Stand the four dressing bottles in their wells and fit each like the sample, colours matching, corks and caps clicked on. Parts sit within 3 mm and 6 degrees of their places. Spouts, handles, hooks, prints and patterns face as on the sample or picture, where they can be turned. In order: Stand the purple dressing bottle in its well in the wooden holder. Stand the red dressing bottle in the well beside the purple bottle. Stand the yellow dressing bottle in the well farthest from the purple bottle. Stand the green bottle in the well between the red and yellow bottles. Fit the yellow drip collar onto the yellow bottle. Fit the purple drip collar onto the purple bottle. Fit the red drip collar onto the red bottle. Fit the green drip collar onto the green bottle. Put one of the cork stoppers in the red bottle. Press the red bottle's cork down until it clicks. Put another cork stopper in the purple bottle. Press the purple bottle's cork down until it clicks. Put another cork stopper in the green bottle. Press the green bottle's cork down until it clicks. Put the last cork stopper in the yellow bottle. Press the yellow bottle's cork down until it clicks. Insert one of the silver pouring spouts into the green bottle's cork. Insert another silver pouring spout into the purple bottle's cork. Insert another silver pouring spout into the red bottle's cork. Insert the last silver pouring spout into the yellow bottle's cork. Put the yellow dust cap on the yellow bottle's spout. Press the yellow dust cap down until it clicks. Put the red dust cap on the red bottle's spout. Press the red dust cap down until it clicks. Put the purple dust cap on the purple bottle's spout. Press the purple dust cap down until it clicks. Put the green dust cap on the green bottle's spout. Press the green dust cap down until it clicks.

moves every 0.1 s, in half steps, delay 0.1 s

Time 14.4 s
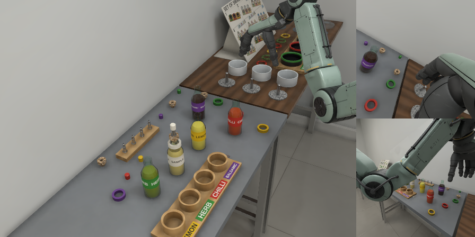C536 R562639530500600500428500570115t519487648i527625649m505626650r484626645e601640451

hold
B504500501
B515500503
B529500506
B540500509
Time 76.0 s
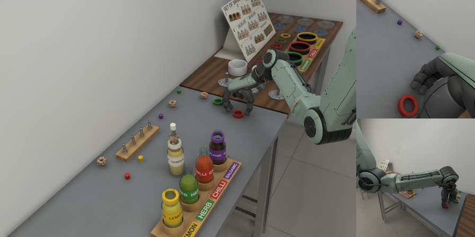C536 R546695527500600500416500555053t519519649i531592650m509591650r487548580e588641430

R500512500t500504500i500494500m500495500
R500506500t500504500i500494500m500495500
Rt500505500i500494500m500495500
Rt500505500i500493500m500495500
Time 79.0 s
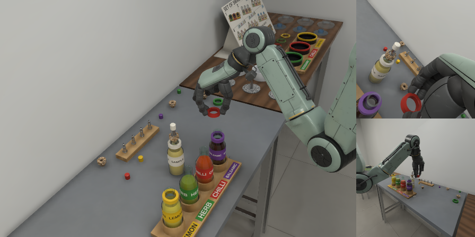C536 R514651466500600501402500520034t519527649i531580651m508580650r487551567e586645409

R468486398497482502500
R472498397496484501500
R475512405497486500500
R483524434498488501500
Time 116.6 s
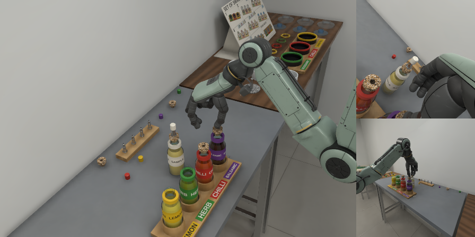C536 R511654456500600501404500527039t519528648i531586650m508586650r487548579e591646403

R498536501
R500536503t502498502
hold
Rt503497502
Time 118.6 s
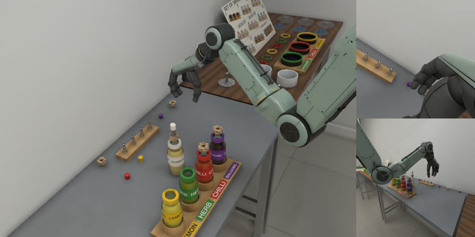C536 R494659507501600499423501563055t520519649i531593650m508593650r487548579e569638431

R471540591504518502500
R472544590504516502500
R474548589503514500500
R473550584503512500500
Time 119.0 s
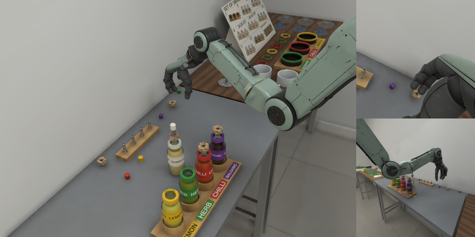C536 R488669527501600499431501572055t520519649i531593650m508593650r487548579e562631442

R477550579503508500500
R480548570504506502500
R482544561504504502500
R485540552
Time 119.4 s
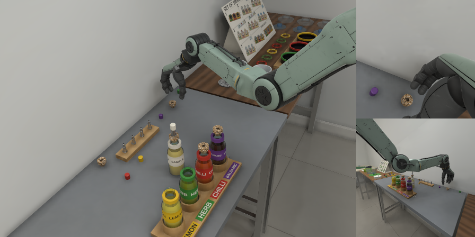C536 R484679542500600499434501575055t520519649i531593650m508593650r487548579e557625451

R487536541503502500500
R491530528
R495516513
R500504503501500502500
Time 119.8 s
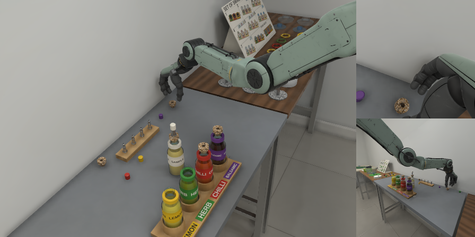C536 R481686550500600500435501576055t520519649i531593650m508593650r487548579e553616459

R500500497
hold
hold
hold
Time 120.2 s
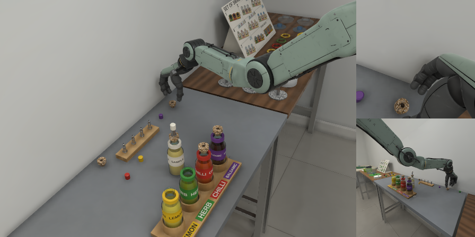C536 R481686550500600500435500576055t520519649i531593650m508593650r487548579e553616460

hold
R498500501
hold
hold
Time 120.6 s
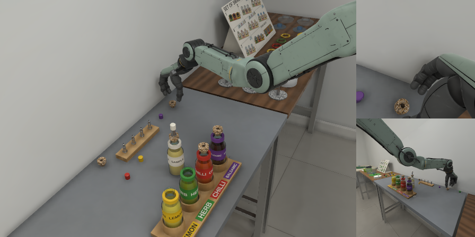C536 R481686550500600500435500576055t520519649i531593650m508593650r487548579e553616460

R499504498m500499500
R497510495t500504500i500496500m500496500
R494518495t500505500i500495500m500495500
R494524495t500505500i500495500m500495500
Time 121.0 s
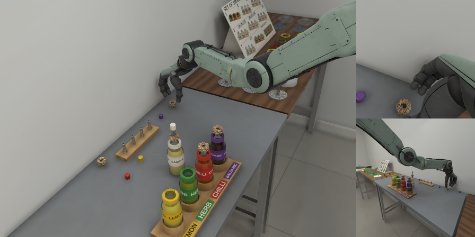C536 R480688549500600500435500576049t520522649i531590650m508590650r487548579e552616460

R495526496t500504500i500495500m500495500
R496522498t500504500i500495500m500495500
R499516498t500504500i500495500m500495500
R500512500t500505500i500495500m500495500
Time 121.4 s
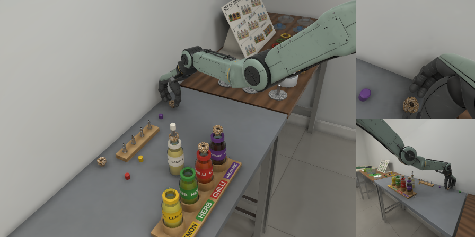C536 R480693549500600500435500576038t520527649i531584650m508584650r487548579e551614461

R500508500t500505500i500495500m500495500
Rt500505500i500495500m500495500
Rt500505500i500495500m500495500
Rt499505500i500495500m500495500
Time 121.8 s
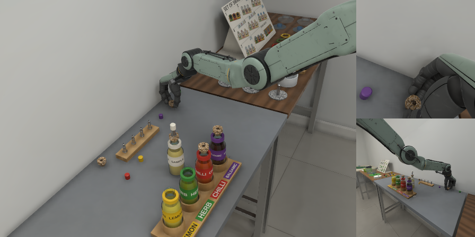C536 R480694549500600500435500576027t520532649i531578650m508578650r487548579e551614461

Rt499500500i500495500m500499500
Rt500502499i500499499m500499499
Rt501509498i499497499m500496498r500500499
Rt502516496i499495498m500493497r500500496
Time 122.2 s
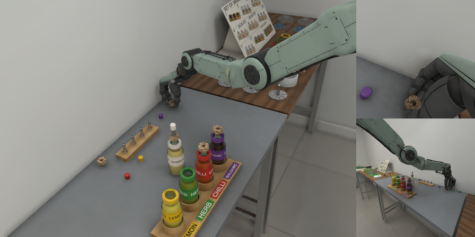C536 R480694549500600500435500576024t519532649i531575650m508577650r487548579e551614461

hold
Rt501513497i499494498r500500496
Rm499493498r500500497
R500498500r500500497
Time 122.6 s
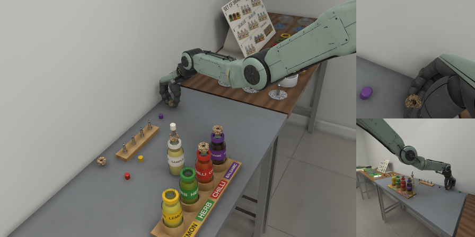C536 R480694549500600500435500576022t520534649i531575650m509576650r487548575e551614461

R502498499r500501497
hold
Rr500501497
hold
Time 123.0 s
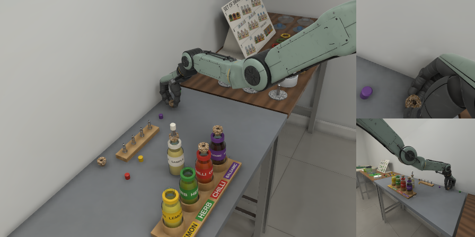C536 R480694548500600500435500576022t520534649i530575650m508576650r487549571e551614461

Rr500501497
R500496500
R500492500
R502484496r500501499
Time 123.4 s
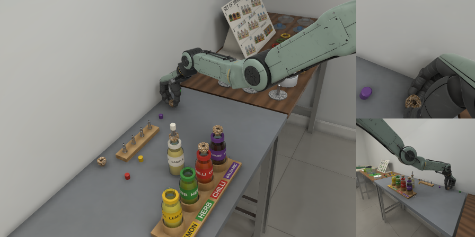C536 R480693548500600500435500576022t520534649i530575650m508576650r487550568e551615460

R508474490
R513470476
R521468464500498500500t500514496
R525466456t500515496i499493498m500492497
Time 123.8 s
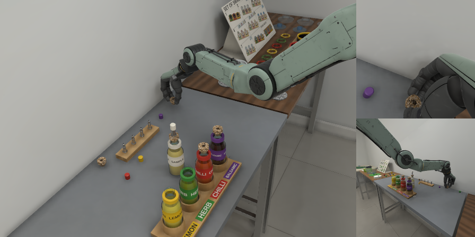C536 R483687544499600500435499576022t520534649i530575650m508576650r487551567e556622454

R525466451499498498500t501518495i499492498m500491497
R525464441499496498500
R528462432499494498500
R529458423497494500500m500491496
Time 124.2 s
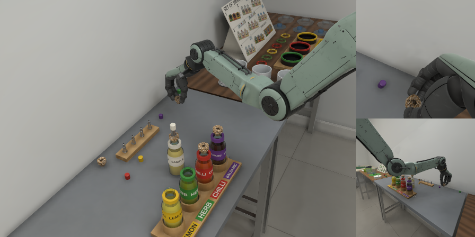C536 R488680533500600501433499574021t520535649i531575650m508576650r487551567e561630445

R531454415497494500500
R529454409499492498500
R527456406499490498500
R523458404497490500500
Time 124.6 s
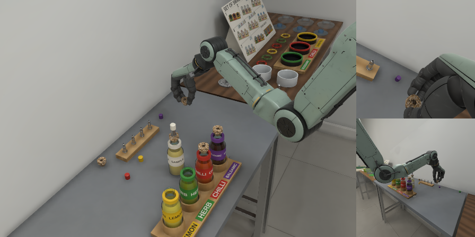C536 R495669514500600501429499571021t520535649i531575650m508576650r487551567e569638432

R521458405497488500500
R519460401497488500500
R516460401497488500500
R512462399498486497500
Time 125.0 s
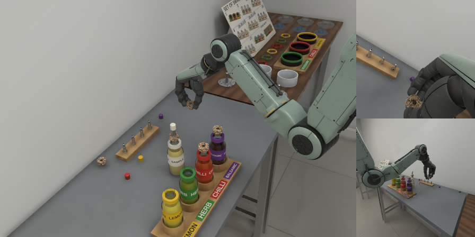C536 R499660492499600501424498565021t520535649i531575650m508576650r487551567e576642420

R510464398498486497500
R505466399497486500500
R502468398497484500500
R501470397497484500500
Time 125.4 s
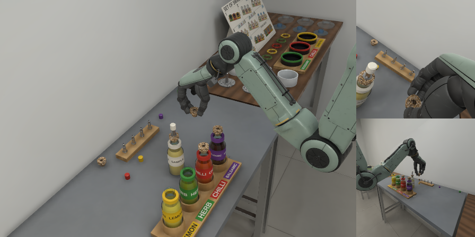C536 R501652470499600501418499557021t520535649i531575650m508576650r487551567e581645411

R497472395497484500500
R492476394497484500500
R487480394497484500500
R484484394497484500500
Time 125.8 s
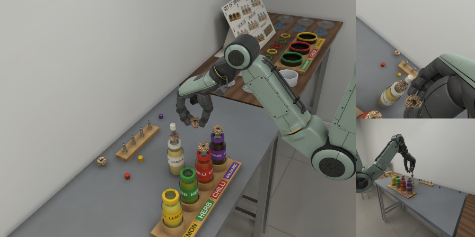C536 R501646447499600501412499547021t520535649i531575650m508576650r487551567e585646405

R482490393499486498500
R478504398499486498500
R474520406497486500500
R479530432497490500500
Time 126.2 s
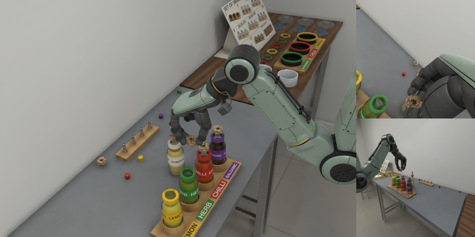C536 R497645424500600501407500537021t520535649i531575650m508576650r487551567e587646402

R489536464498494501500
R494526487498496501500
R498512497
hold
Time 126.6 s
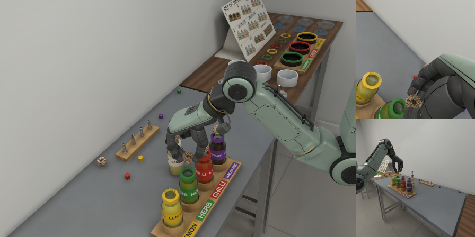C536 R495651417500600501406500533021t520535649i531575650m508576650r487551567e591646400

hold
R497506492
R496514488
R497514492
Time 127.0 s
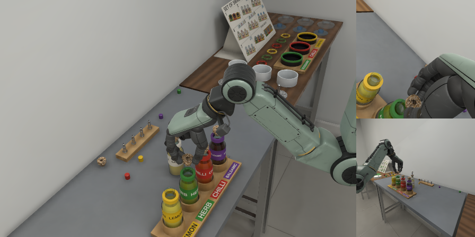C536 R494652416500600500406500533021t520535649i531575650m508576650r487551567e592646400

R499510498
R500510500
R500512500
R500514500
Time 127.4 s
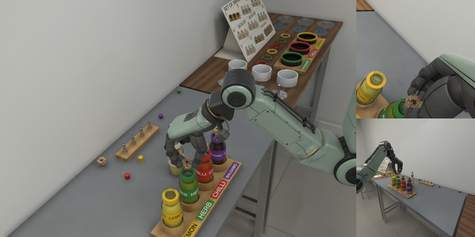C536 R494655415500600501406500533021t520535649i531575650m508576650r487551567e594646400

R500514500
R500512500
R500510500
hold
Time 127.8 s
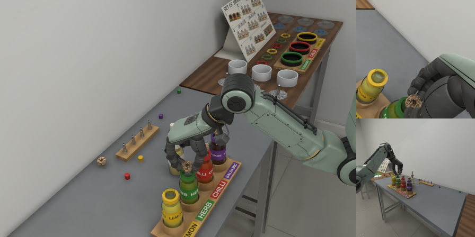C536 R494658415500600500406500533021t520535649i531575650m508576650r487551567e595646400

hold
Rt501513496i499494498m499493497
R500504500t500505499i500498499m500498499
R500502500t500499500i500501500m500501500
hold
R500500500t500499500i500501500m500501500
Ri500501500m500501500
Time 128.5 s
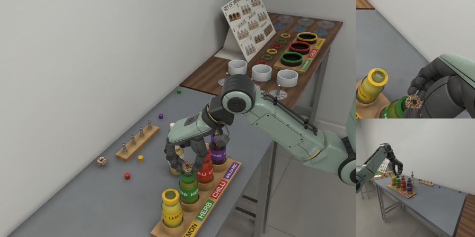C536 R494658416500600500406500533025t520533649i531576650m508577650r487551567e596646400

R500498500t500497500i500503500m500503500
R500494500t500493500i500508500m500508500r500499503
R500488500i500508500m500508500r500498507
R500482500t500497500m500505500r500498509
R497480500r500498507
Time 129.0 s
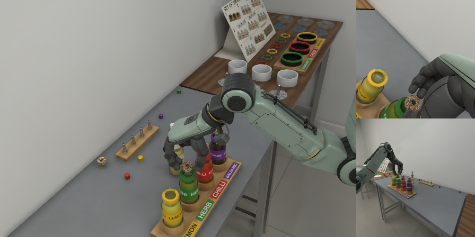C536 R494657415500600500406500533038t520527649i531583650m508584650r487550571e595646400

R494478502r500499505
R481486508
R470494513498500501500r500500502
R469502512
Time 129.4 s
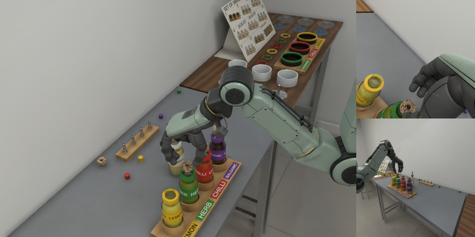C536 R492652416500600500406500533040t520527649i531585650m508586650r487548579e590646400

R474506511
R485508506
R497510502
R502514499
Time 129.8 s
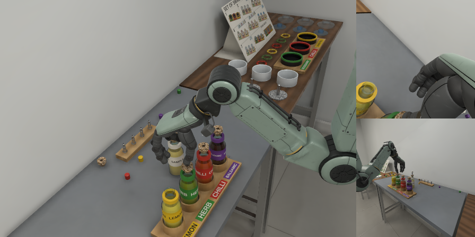C536 R486654418500600500406500533040t520527649i531585650m508586650r487548579e586646401

R502524499
R500532500t500499500
R500538500
Rt501498501
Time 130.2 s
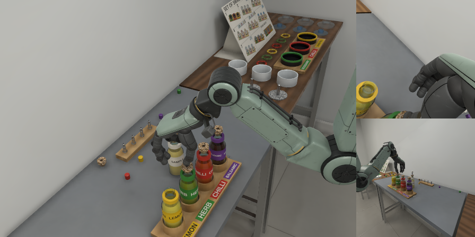C536 R486654418500600500406500533039t519528648i531585650m508586650r487548579e586646401

hold
Rt502497502
R500536503
R500534503t503493502i500503500m500503500
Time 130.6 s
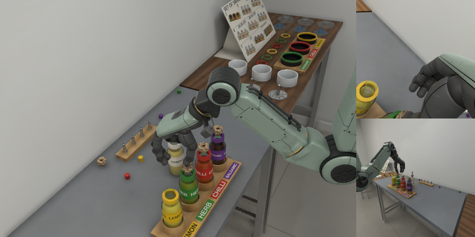C536 R487654418501600499406501533038t518528647i531585650m508586650r487548579e585646401

R501522502t503488502i500507500m500506500
R498504501502500503500t503486502i500507500m500507500
R497474502502506503500t503484502
R493444505501512504500t502489501
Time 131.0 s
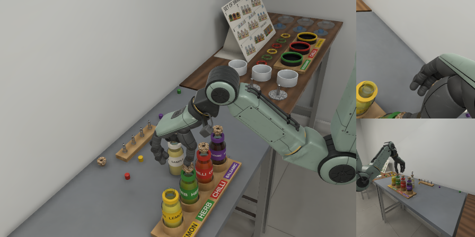C536 R486654419502600499406502533050t520522649i531591650m508591650r487548579e584646401

R474430518501520504500t499501500
R452438536501526502500t498506499
R434462549500532500500
R423482554500536500500
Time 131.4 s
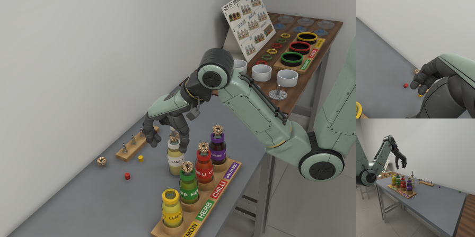C536 R481641423499600500412500547058t520516649i531593650m508593650r487548579e571644403

R423496554502536499500
R429502552502536499500
R432510550501538502500
R431514548501538502500
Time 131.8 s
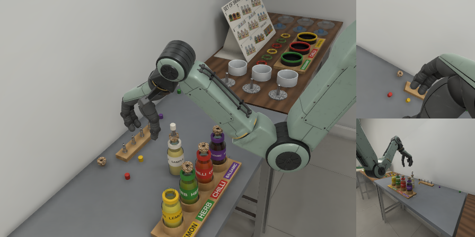C536 R464639435501600499428501569055t520519649i531593650m508593650r487548579e553637407

R429520549501536502500
R429522549501536502500
R431524548501536502500
R432526550501536502500
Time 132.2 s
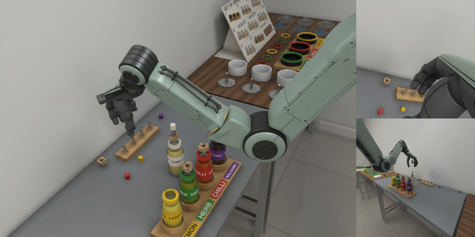C536 R448643445501600499450501587055t520519649i531593650m508593650r487548579e539630409

R437530546504532502500
R442530543504530502500
R447530539501526502500
R452530533501520502500
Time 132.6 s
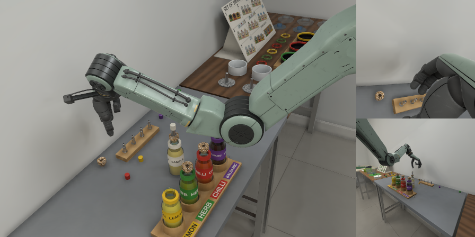C536 R433650457501600500476500597055t520519649i531593650m508593650r487548579e523617414

R457532530501518502500
R461532527500516503500
R469534522500514503500
R479536515501510502500
